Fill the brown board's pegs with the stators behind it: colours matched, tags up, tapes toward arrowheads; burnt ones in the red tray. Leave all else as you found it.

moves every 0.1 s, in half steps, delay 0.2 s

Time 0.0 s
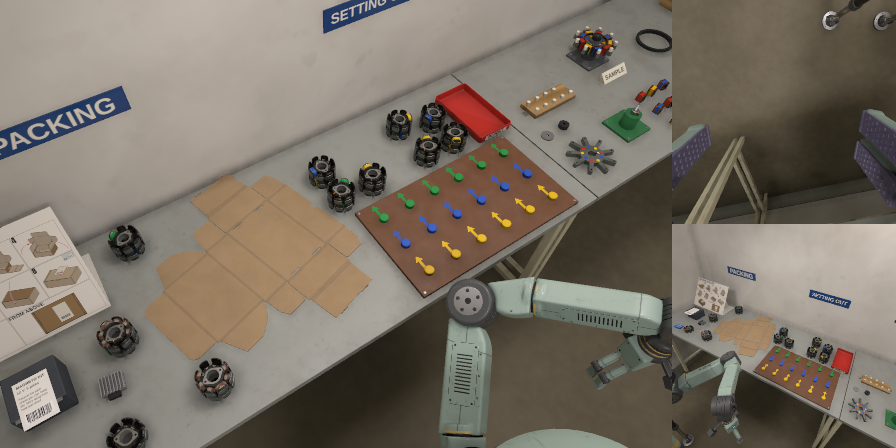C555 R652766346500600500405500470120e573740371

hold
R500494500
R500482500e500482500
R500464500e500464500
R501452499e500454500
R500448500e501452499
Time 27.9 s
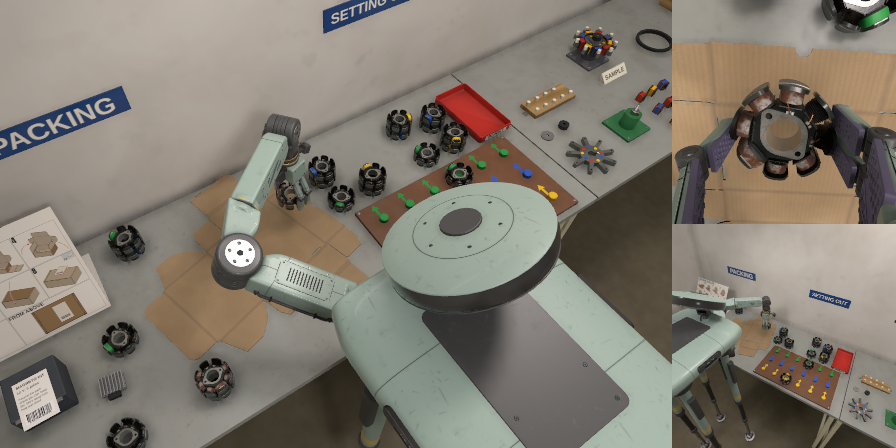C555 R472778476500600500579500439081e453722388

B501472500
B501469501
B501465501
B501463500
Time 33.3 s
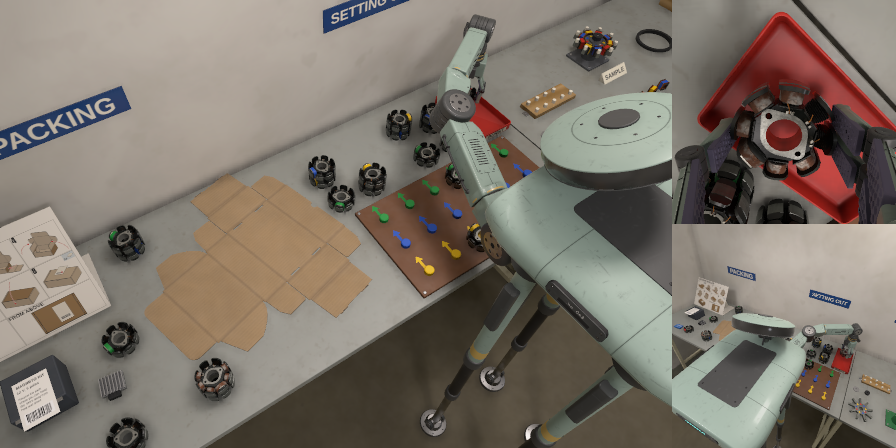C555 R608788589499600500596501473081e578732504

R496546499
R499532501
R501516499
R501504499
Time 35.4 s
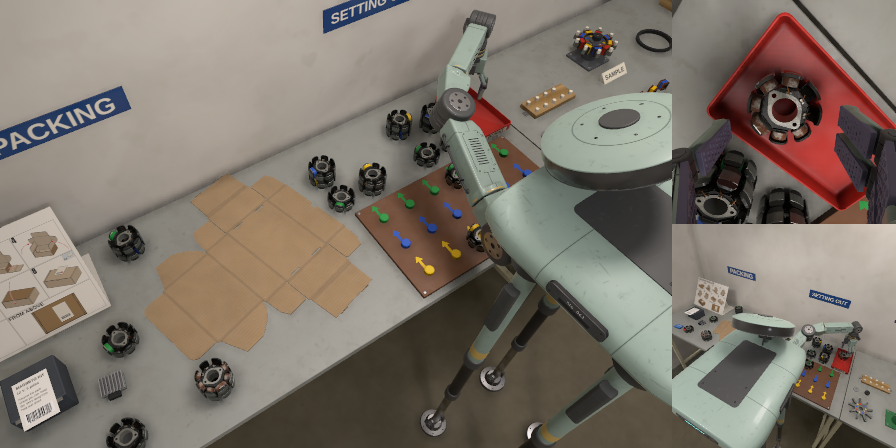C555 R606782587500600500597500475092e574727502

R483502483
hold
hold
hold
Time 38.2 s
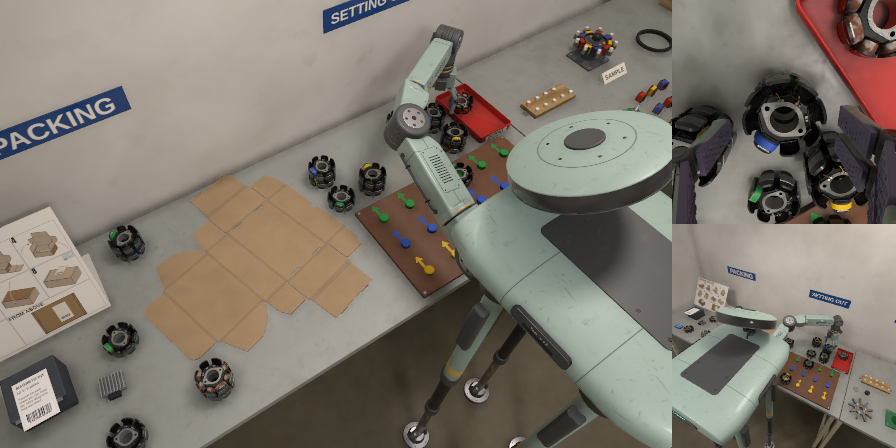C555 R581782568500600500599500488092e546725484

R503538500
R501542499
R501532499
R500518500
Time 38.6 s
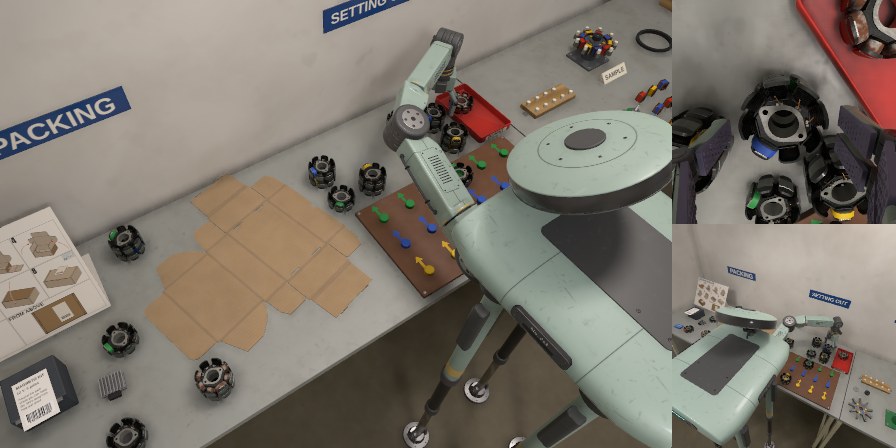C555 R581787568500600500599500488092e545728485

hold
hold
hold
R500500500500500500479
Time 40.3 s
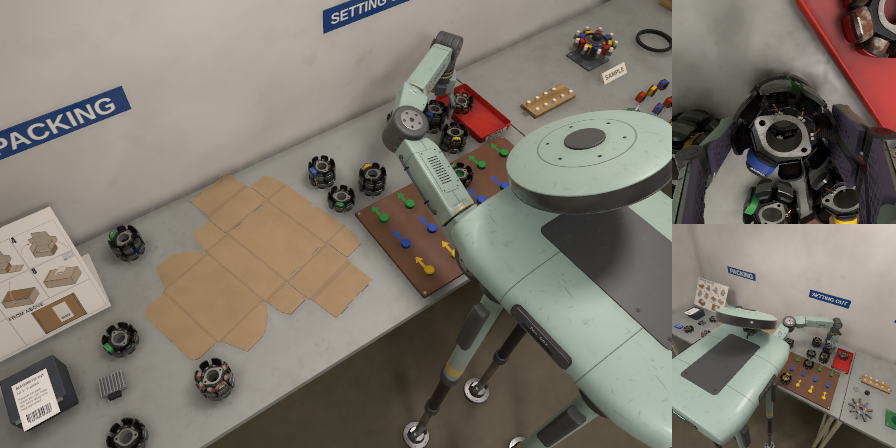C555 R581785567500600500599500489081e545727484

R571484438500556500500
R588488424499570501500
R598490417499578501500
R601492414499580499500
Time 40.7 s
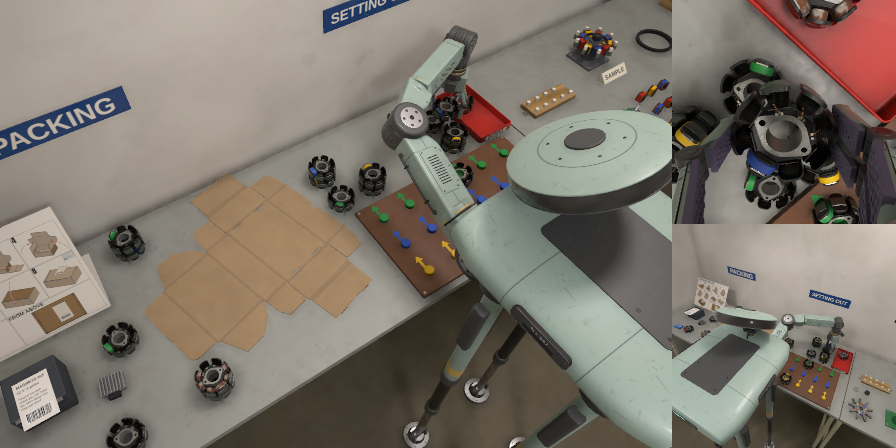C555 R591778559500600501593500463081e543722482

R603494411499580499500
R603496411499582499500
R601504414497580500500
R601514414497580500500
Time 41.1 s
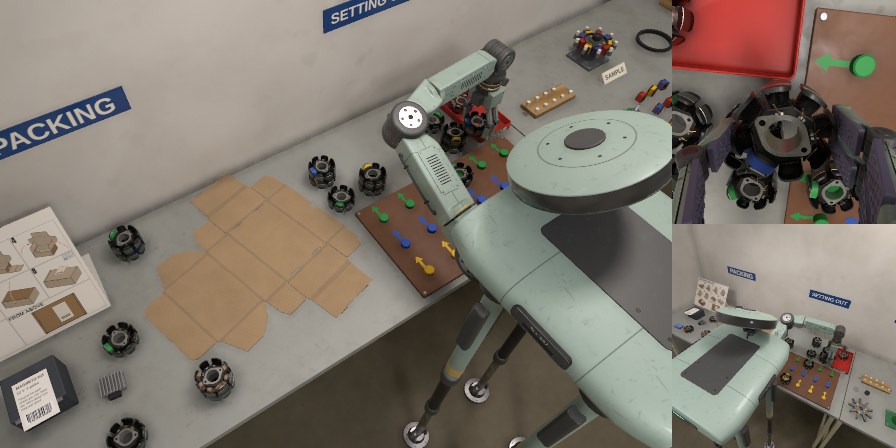C555 R613777541500600501556501417081e544720481

R599530415499578499500
R599548415499578499500
R582550429499564499500
R557538450500544500500
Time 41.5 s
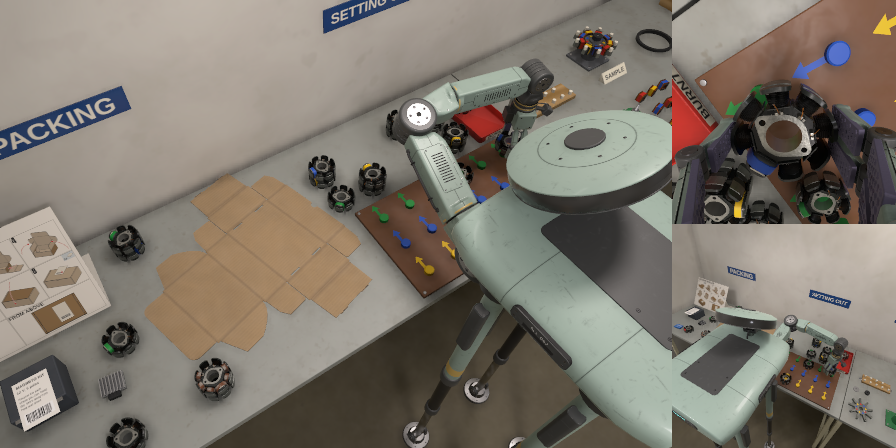C555 R637782520500600500492500400081e554724488

R529520473500524500500
R511508489499510499500
hold
R499496501
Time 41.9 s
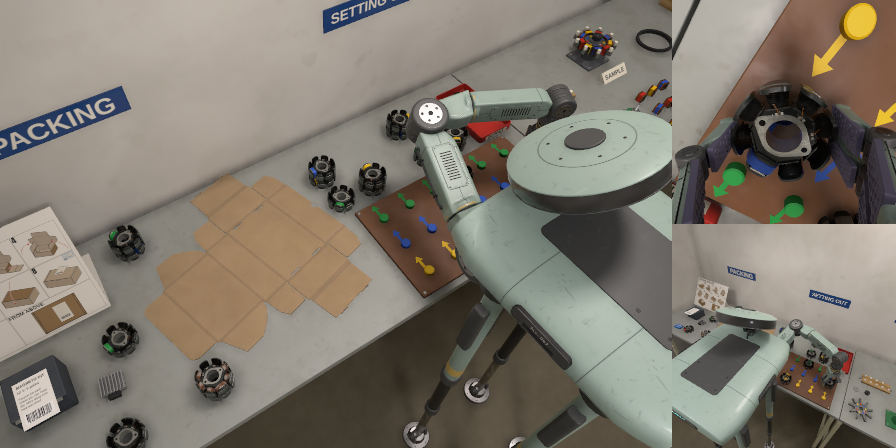C555 R648790510499600500463500407081e559728492

hold
hold
R499512501
R499524501
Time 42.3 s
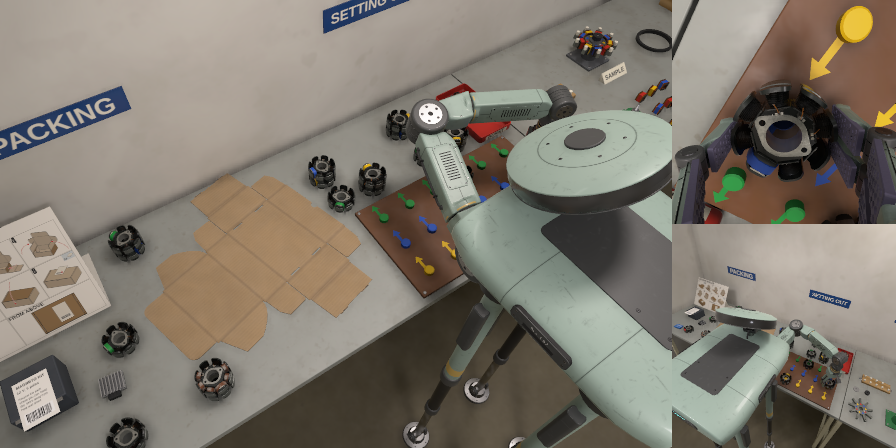C555 R648789510500600500463500407081e559728492

R500526500500498500500
R501522499
R500512500
R500502500
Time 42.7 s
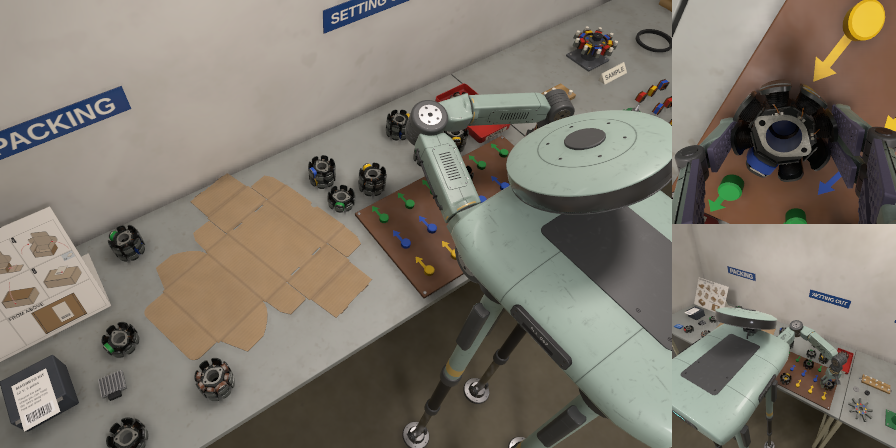C555 R647794510500600500464500407081e559730492

hold
hold
R500502500500500500512
hold
hold
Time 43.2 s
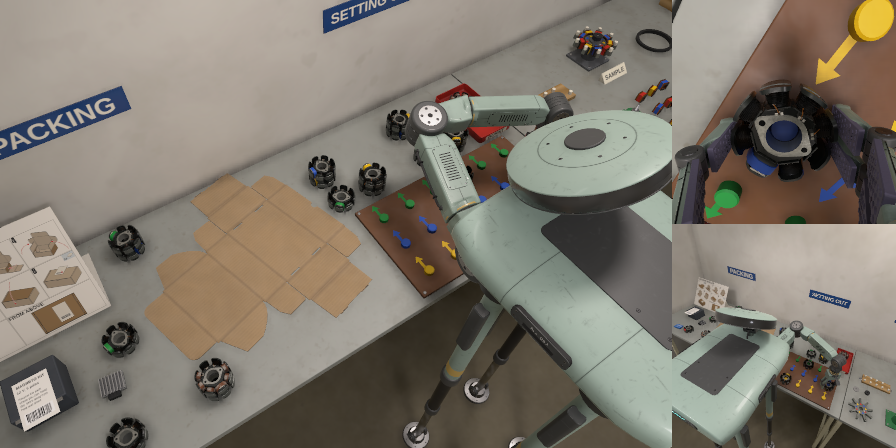C555 R648795510500600500464500407081e559730492

hold
hold
hold
R500488500
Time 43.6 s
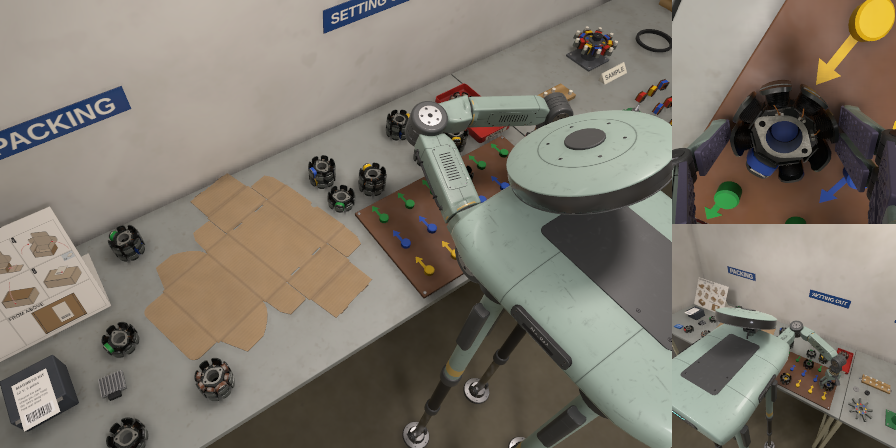C555 R648796510500600500464500407093e559731492

R500470500
R494452503500498500500
R486438509500492500500
R464438523500478500500
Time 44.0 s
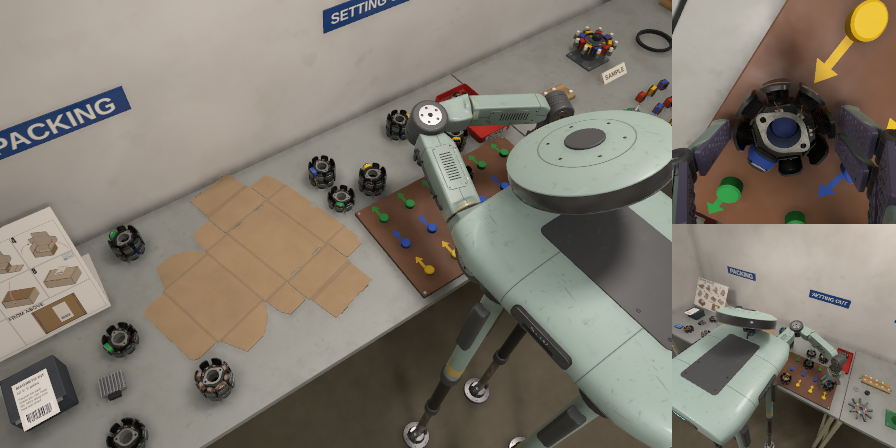C555 R648791510500600500464500407093e559728492

R436456543500458500500
R408472564500442500500
R394486572500434500500
R392496574500432500500
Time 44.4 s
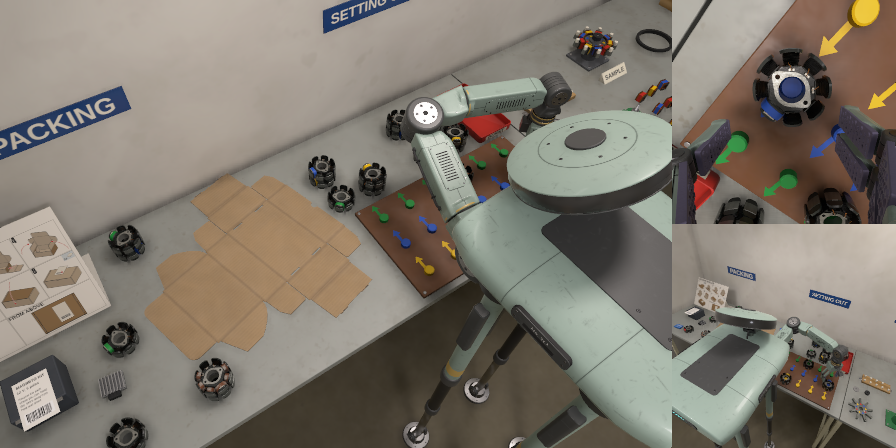C555 R637780517500600500487500401093e550723486

R389502574500430500500
R388506575500430500500
R394510572500432503500
R412512559500444503500
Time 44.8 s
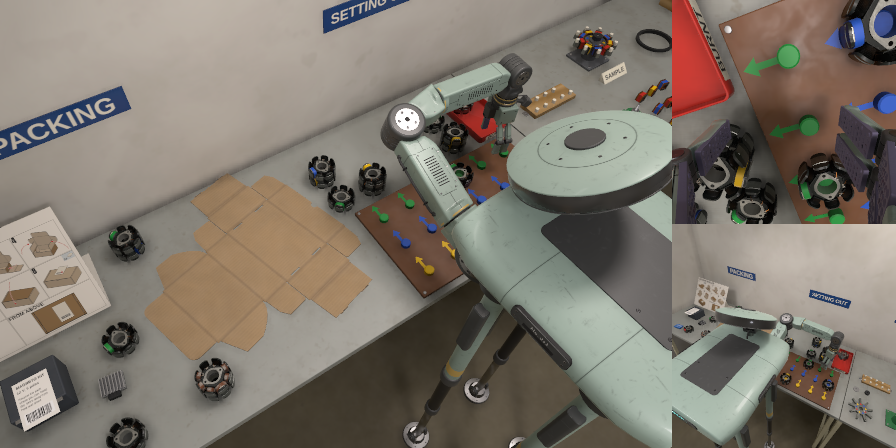C555 R613779533501600500538499407093e539722479

R441510540501462501500
R465508525501478501500
hold
hold
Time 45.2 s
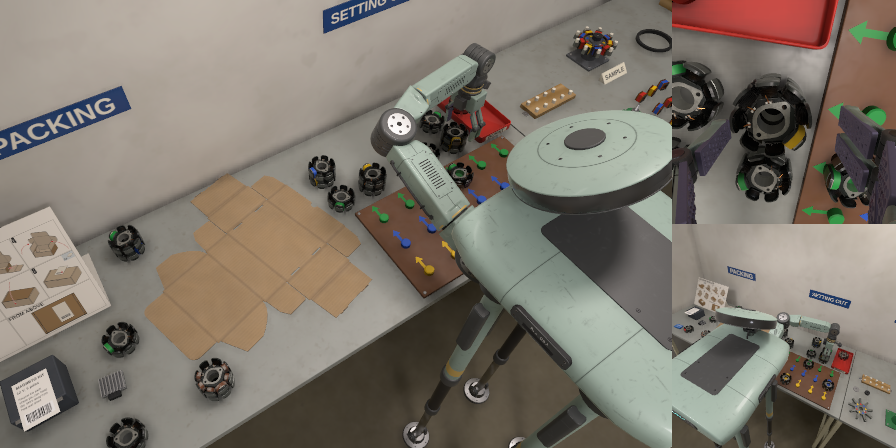C555 R596781545500600499569499428093e536723477

R501500499
hold
R500510500
R501528499
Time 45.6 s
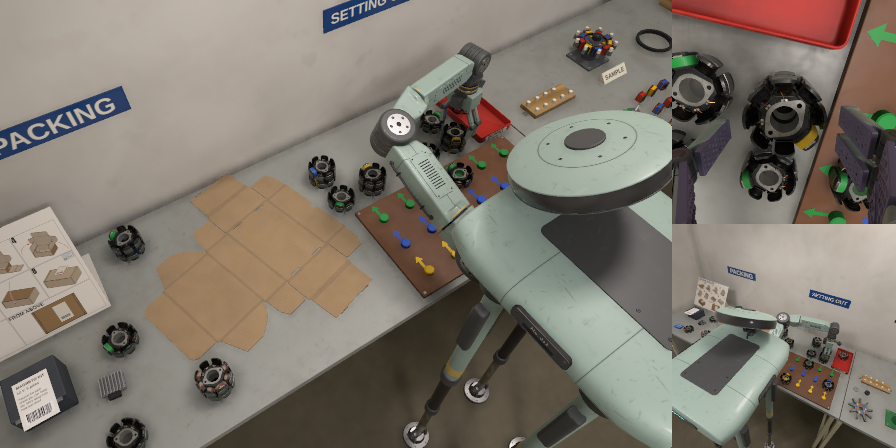C555 R595782545500600500570500428093e536723477

R503540497
R501538499
R500526500
R500512500
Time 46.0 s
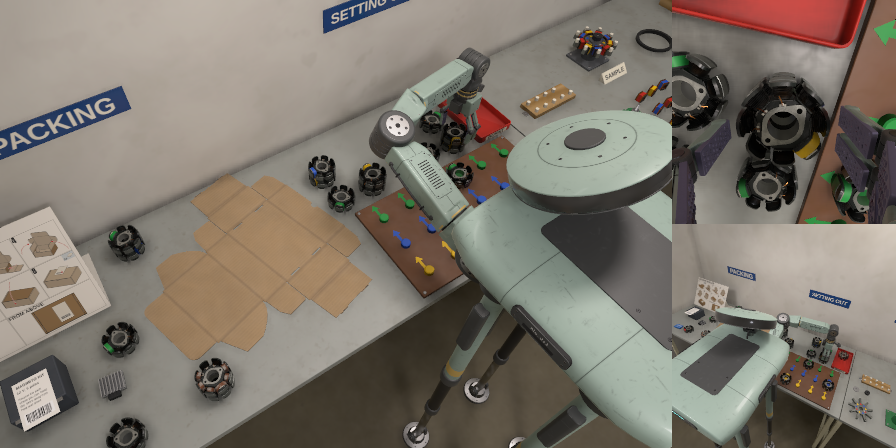C555 R596788545500600500570500428093e536726478

hold
hold
R500500500500498500479
hold
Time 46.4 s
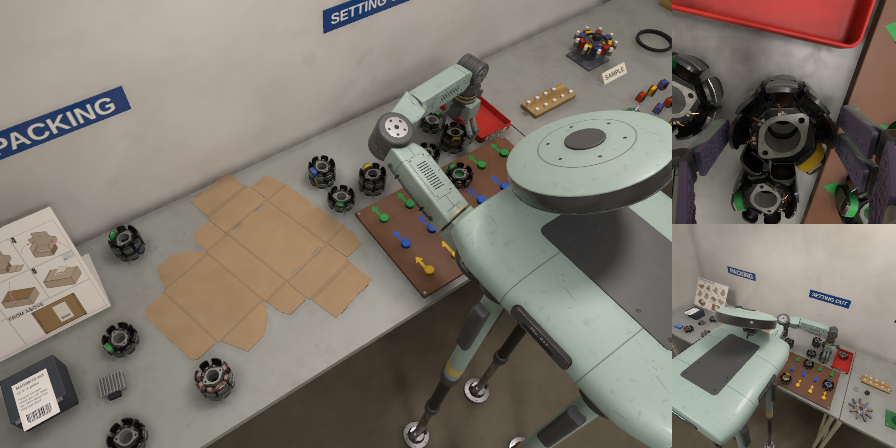C555 R596790545500600500570500428093e535727478

hold
hold
hold
hold
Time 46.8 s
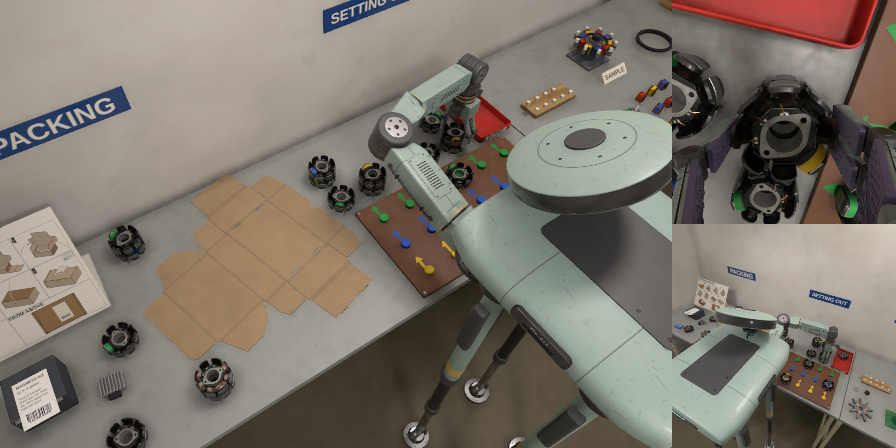C555 R596790545500600500570500429082e535726478

hold
hold
R501498499
R501484499500502500500
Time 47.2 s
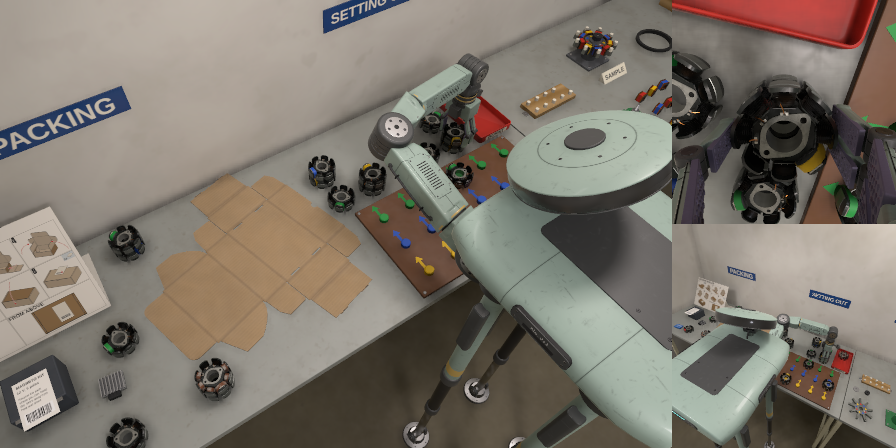C555 R596790545500600500570500429082e535726478

R506470497500508500500
R520464483501524499500
R539468465500542500500
R556478451500562500500
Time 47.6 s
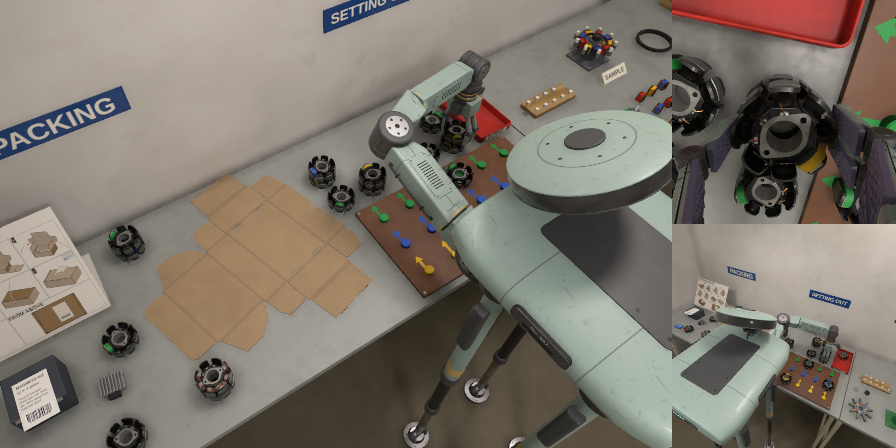C555 R598786543500600500564500423082e536725477

R573486440500578500500
R577492435500586500500
R578492434499588501500
R578494434497586500500
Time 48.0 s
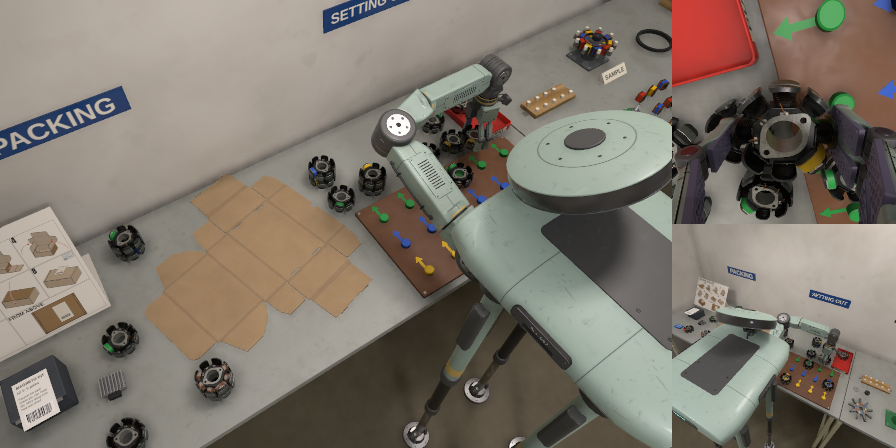C555 R612783531500600501515501401082e538724479

R577496435499584499500
R574496435499584499500
R575498434500586500500
R578500434500586500500
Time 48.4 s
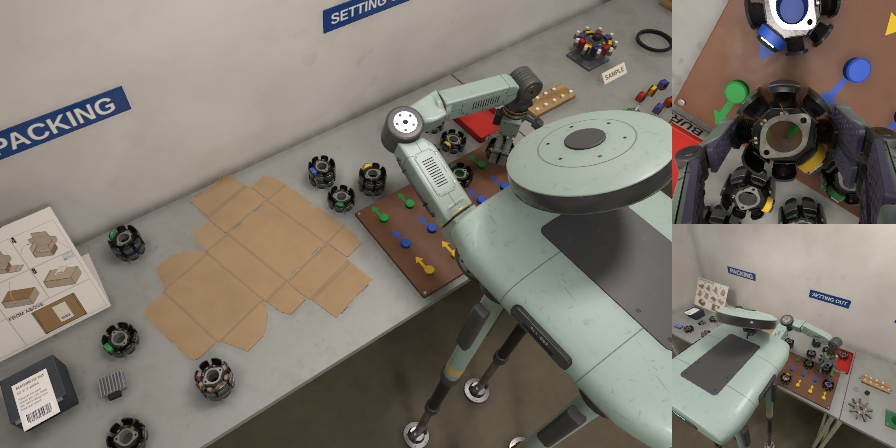C555 R628782517500600500452500412082e544726484

R575502437499584499500
R575502434497586500500
R575504434499584501500
R577506435500584500500
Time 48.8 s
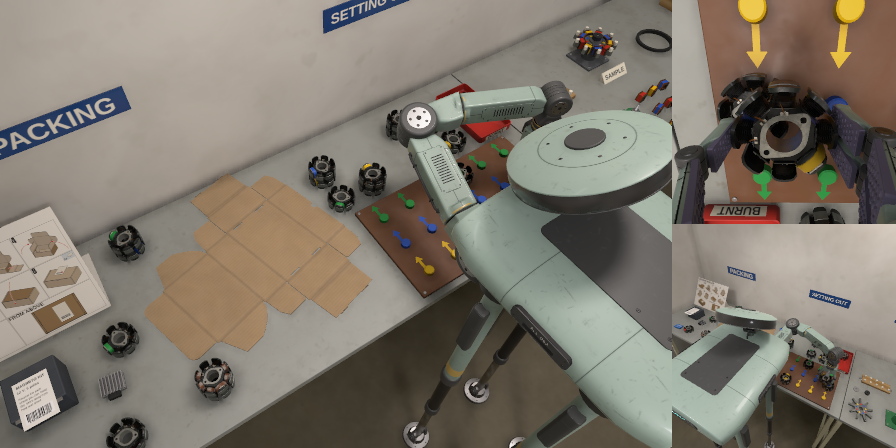C555 R643782505500600500412500452082e553728489

R571506441499578499500
R550506457499556499500
R531506471500536500500
R513502487501518499500
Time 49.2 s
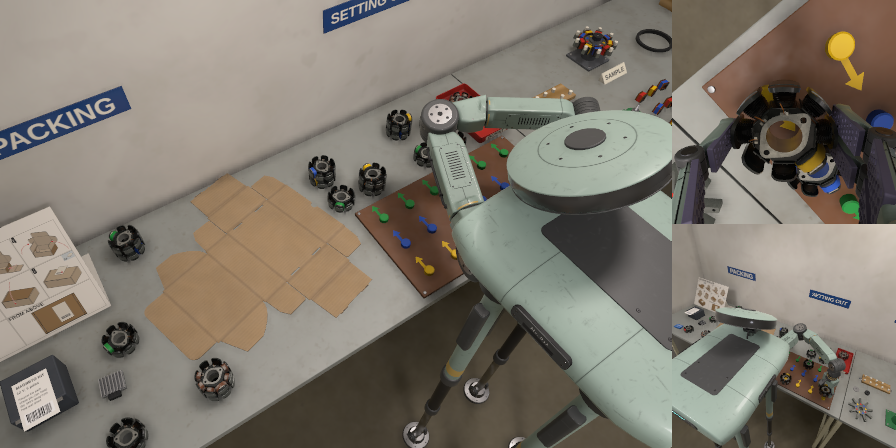C555 R660784490500600500401500514082e570732496

hold
R500498500
hold
hold
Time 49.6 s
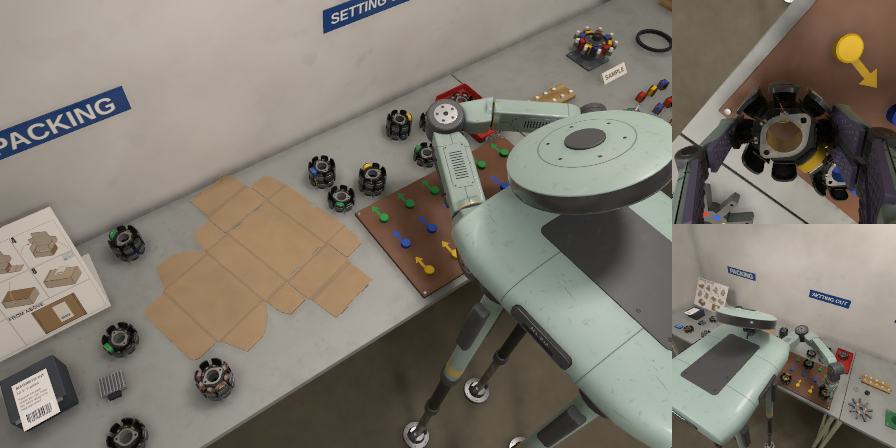C555 R661785489500600500402500522082e572733496

hold
R500516500
R501534501
R501540501
R500534500
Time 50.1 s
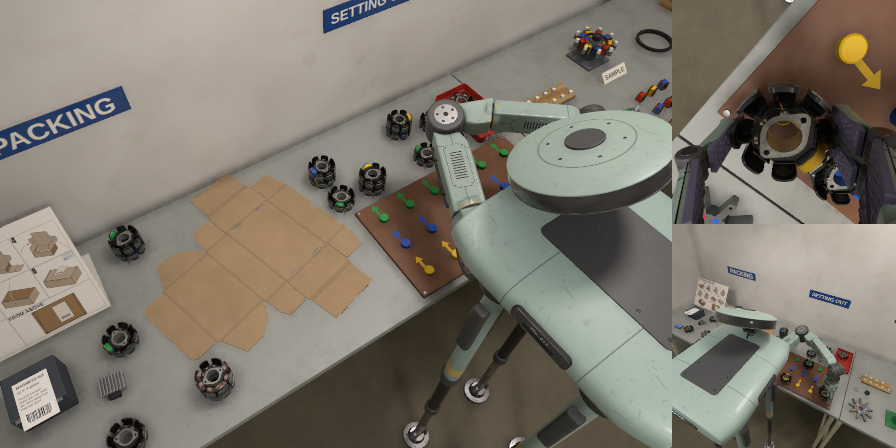C555 R662789489500600500402500521082e572734497

R500526497
R499518499
R500508500
hold
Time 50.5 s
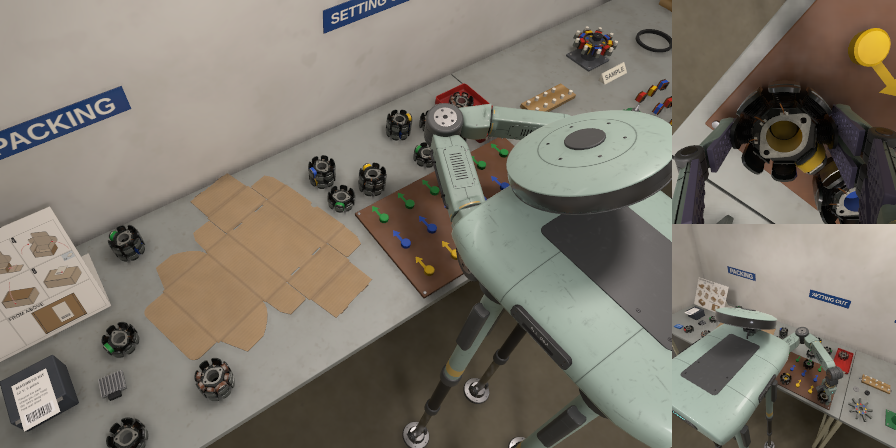C555 R662795489500600500402500521082e572737497

hold
R500502500499498501511
hold
R500502500500500500500
hold
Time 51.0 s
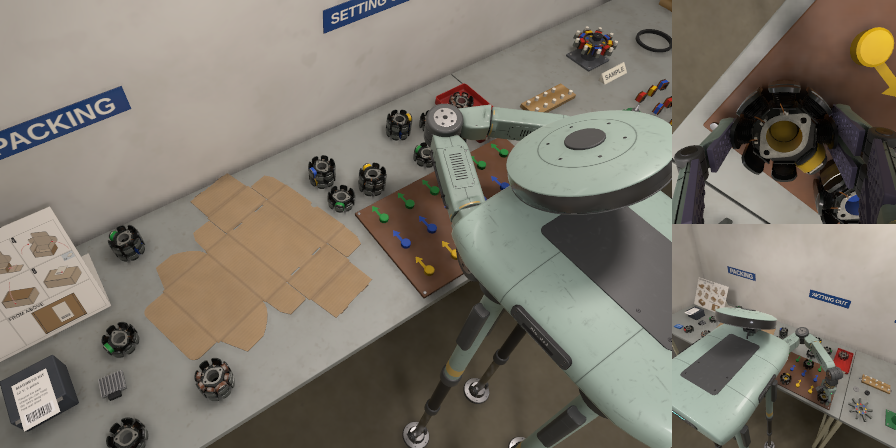C555 R662796489500600500402500521084e572737498

hold
hold
R500490500
R500470500
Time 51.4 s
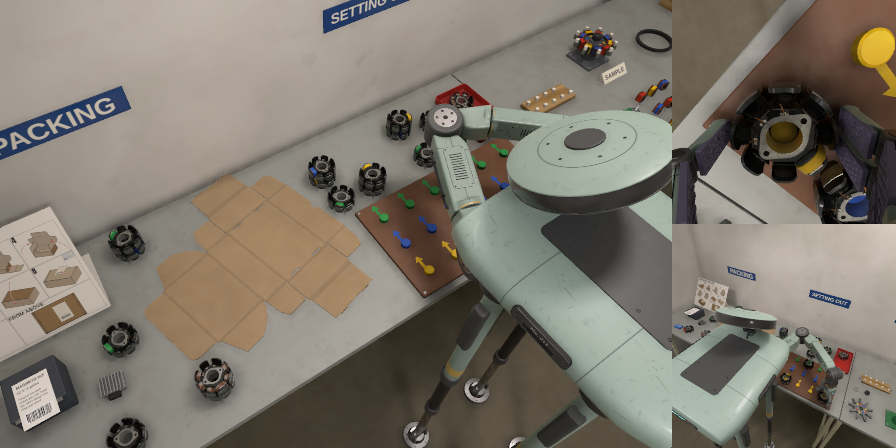C555 R662796489500600500402500521093e572738498

R499452501
R494440503
R476442516500494500500
R450456535500484500500
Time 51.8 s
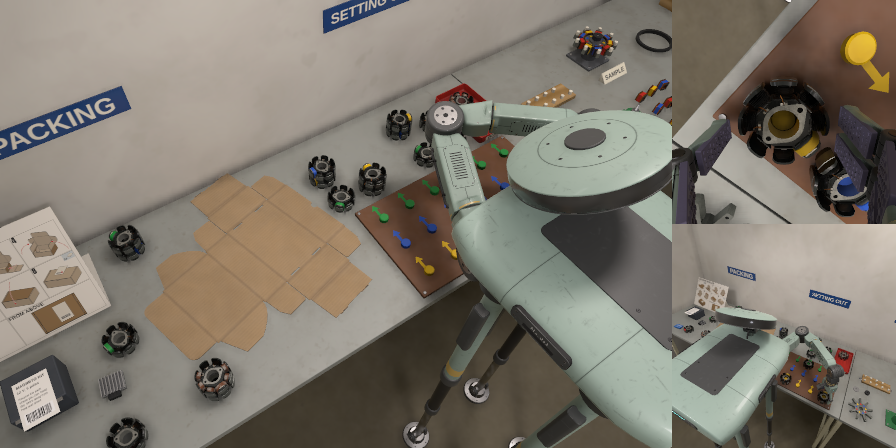C555 R661786489500600500402500521093e571733497

R423474551500478500500
R402484564500472500500
R394488569500468500500
R391492572499468501500
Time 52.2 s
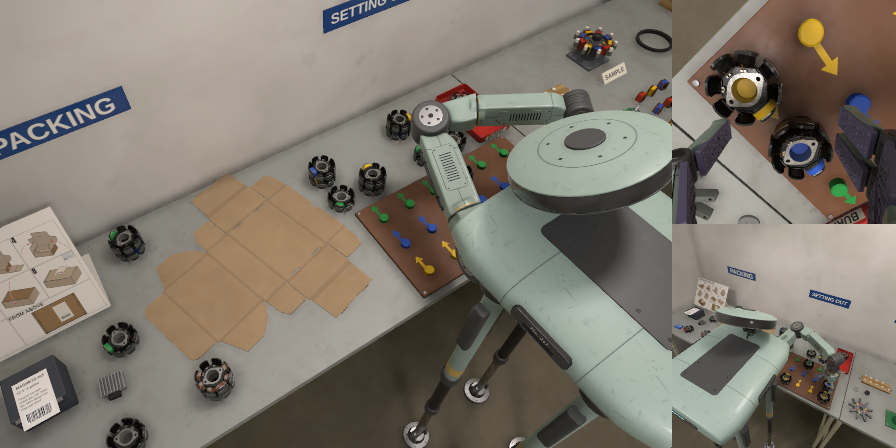C555 R649780497500600500400500508093e562731493

R391494572499470501500
R389494574501468501500
R392496571501468501500e440484453
R388498572501468501500e448476453
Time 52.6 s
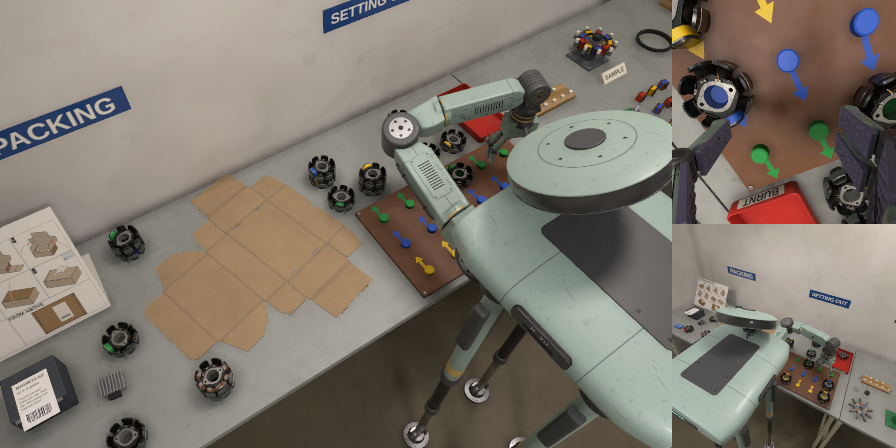C555 R622778515501600500402501481093e539732482

R389498574501468501500e456490460
R388502575500468500500e466500469
R389504574499468501500e473506476
R391506572501468501500e481508485
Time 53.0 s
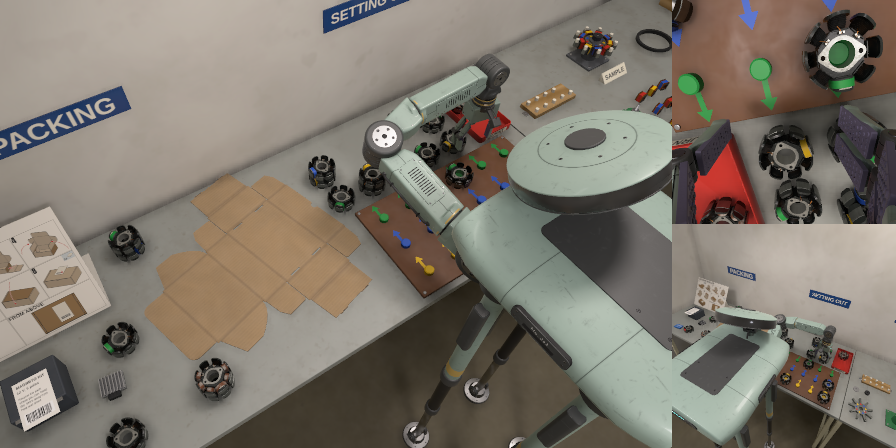C555 R597777531501600500409501458093e529730473

R389508574501468501500e487504487
R389510574501468501500e496506499
R394510572501468501500
R395512571501470501500
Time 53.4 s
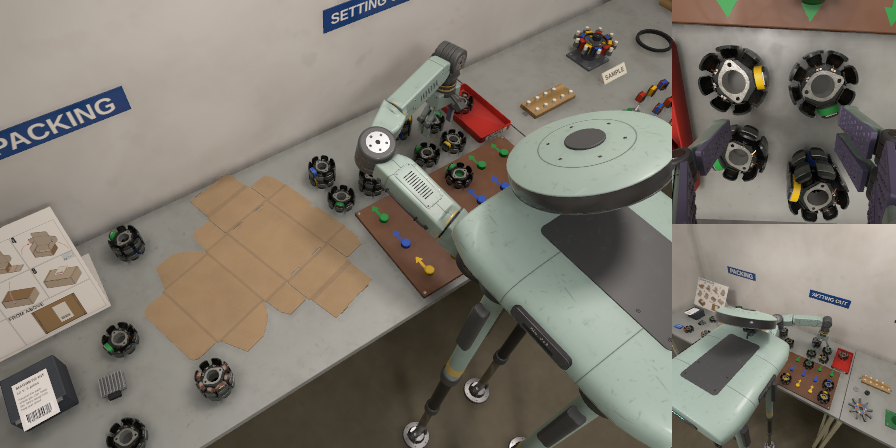C555 R573779546501600499422500438093e526732471

R413512558501474501500
R440512542503482503500
R472508523503492503500
R490504510
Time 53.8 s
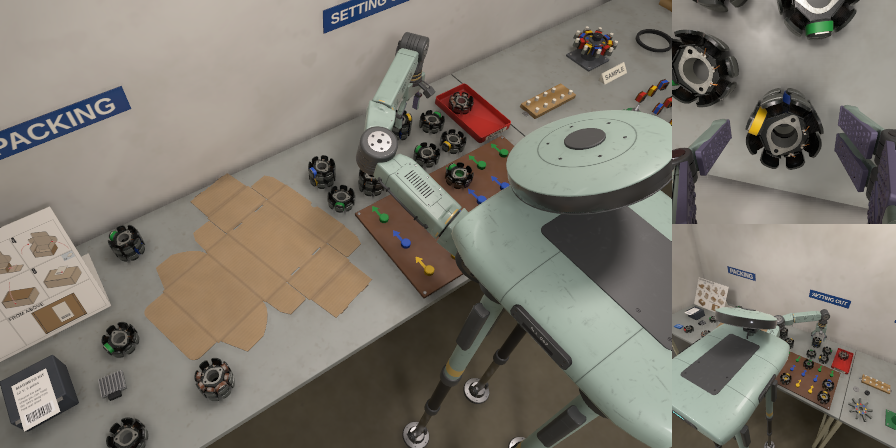C555 R555781558501600499434500424093e527733473

R500500503
hold
hold
hold
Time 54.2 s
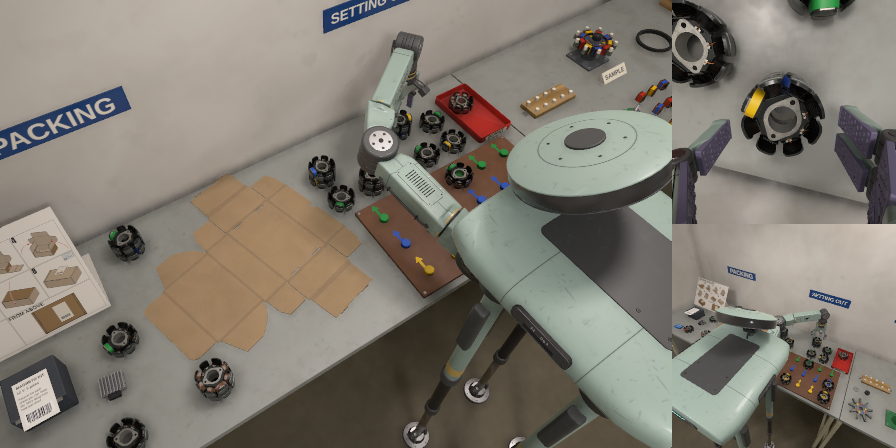C555 R553782560500600500436500423093e528734474

hold
R501500501
hold
R501500501
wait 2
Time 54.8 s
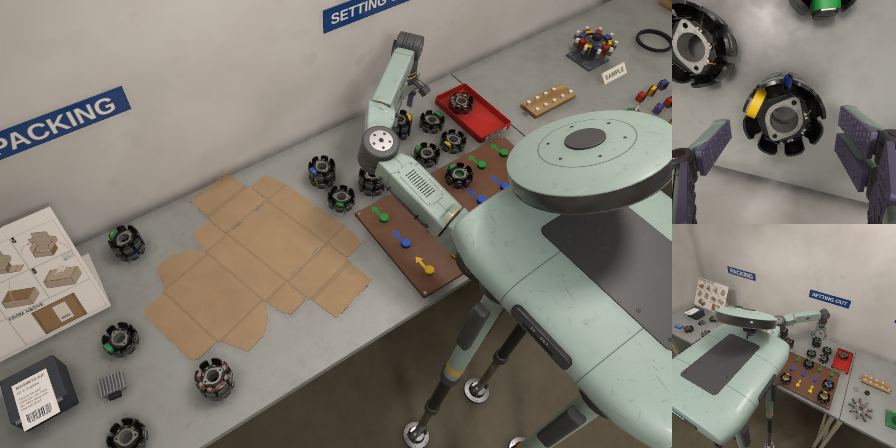C555 R553782560500600500436500423093e528734474

R499518501
R499538501
R499542501
R500534500
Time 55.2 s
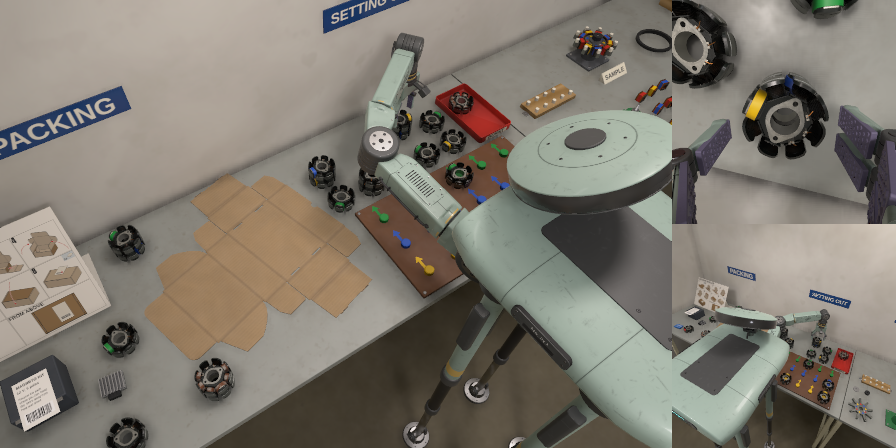C555 R553784560500600500436500423093e528734474

R500518500
hold
hold
hold
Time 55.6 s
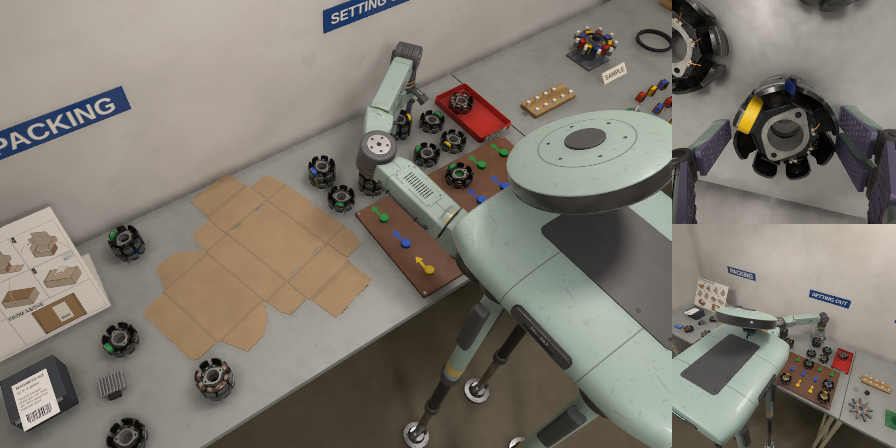C555 R553790560500600500436500423093e527738474

R500500500500500500479
hold
hold
hold
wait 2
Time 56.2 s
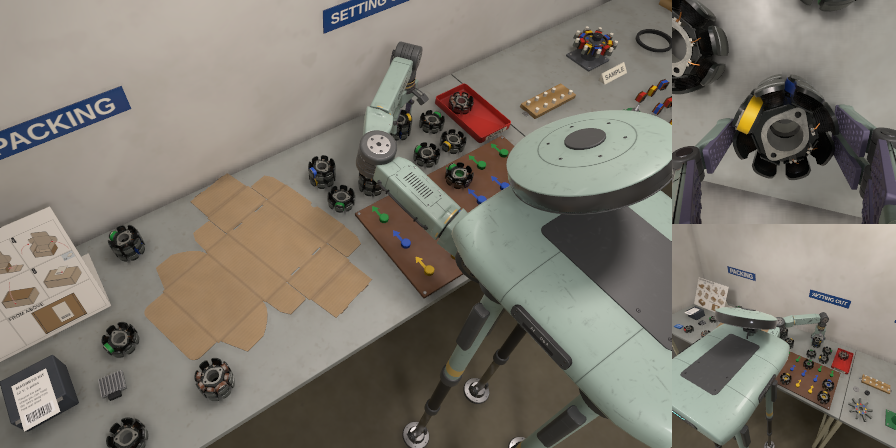C555 R553790560500600500436500423082e527738474

hold
hold
R500492500
R500476500
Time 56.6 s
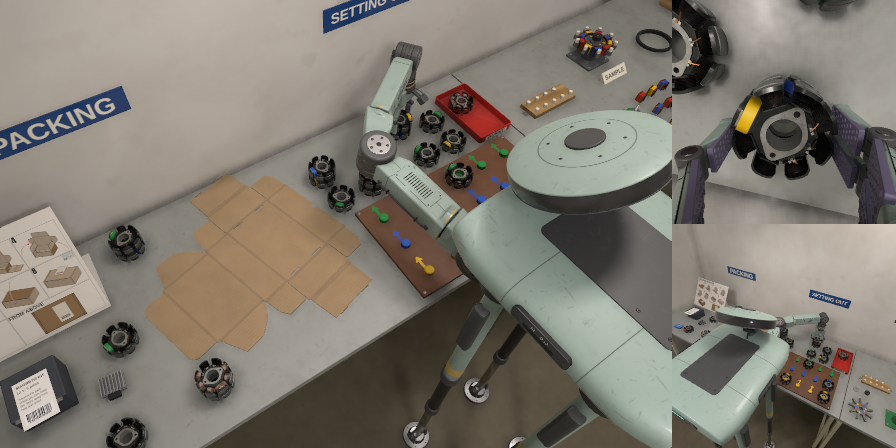C555 R553790560500600500436500423081e527738474

R507466493500496500500
R520468483500488500500
R539474463500476500500
R566482438500464500500
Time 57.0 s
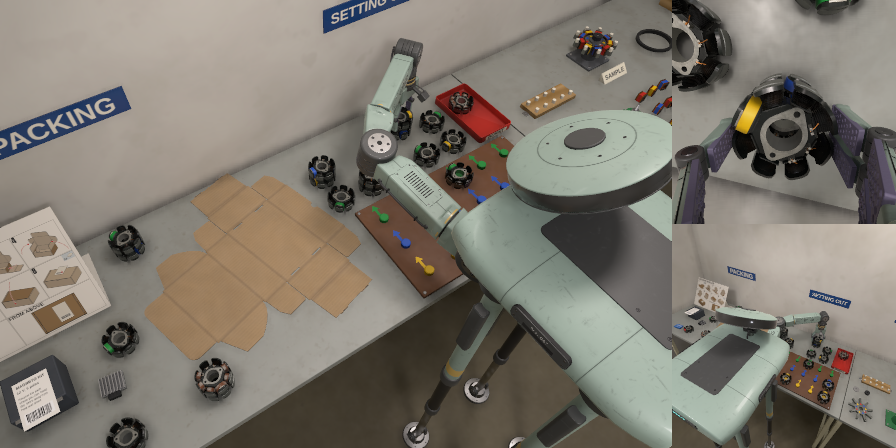C555 R553787560500600500437500422081e527736474

R585488421500454500500
R593492412499448499500
R598492405499444499500
R596492407499446499500
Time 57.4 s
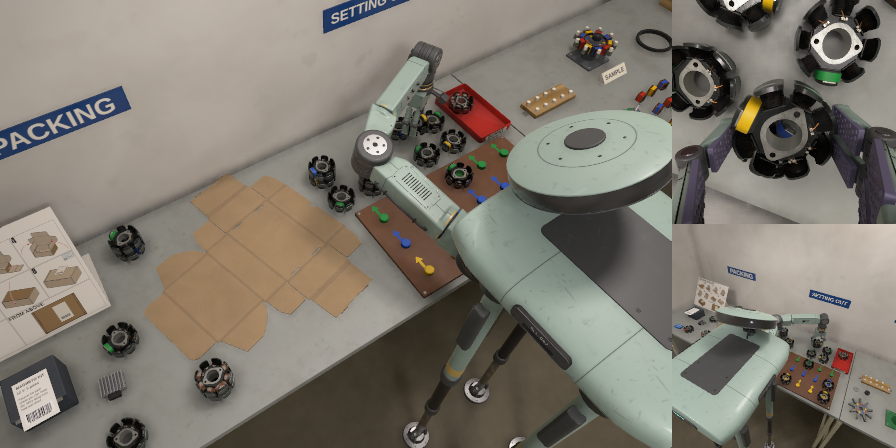C555 R569783546499600501463501407081e523731467

R600494405499444499500
R596496409499446499500
R598496408500444497500
R598498408499446499500e521482515
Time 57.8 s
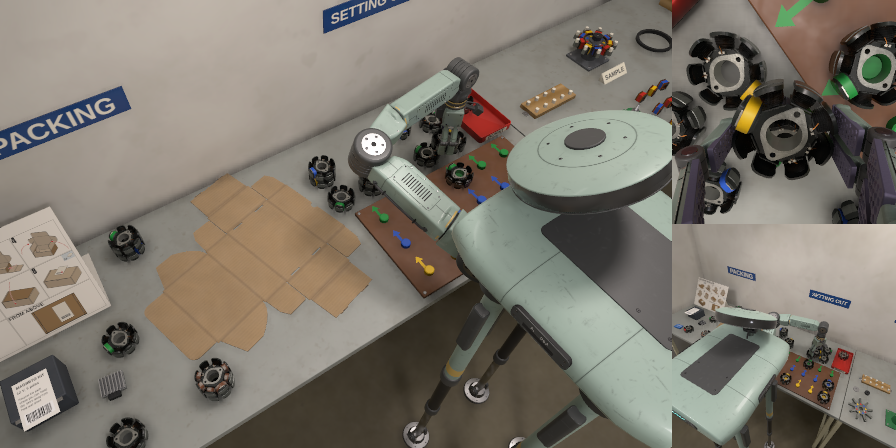C555 R587782528499600501498501400081e522726465

R600500405499444499500e530494529
R598502408499444499500e537502539
R598500408499446499500e543502545
R600502408500446497500e559502551
